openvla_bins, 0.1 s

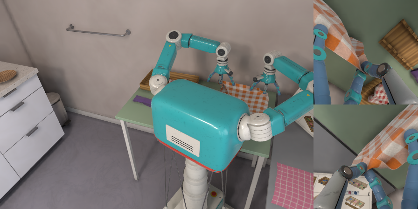R 619 -75 1369, 9 78 62, 41 -60 69, 0, tips 0 -6 125, 75 0 122, 0 5 122, -75 0 122. L 388 -135 1450, 9 78 61, -41 59 -69, 0, tips 0 0 122, 75 0 122, 0 -7 128, -75 0 122. Base. Camera 1095, -9 -78 -62

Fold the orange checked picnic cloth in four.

126 133 126 128 128 128 0 128 127 129 128 128 128 128 129 129 128 128 128 126 132 127 128 128 128 0 128 128 128 128 128 128 128 127 129 127 128 128 128 128 128
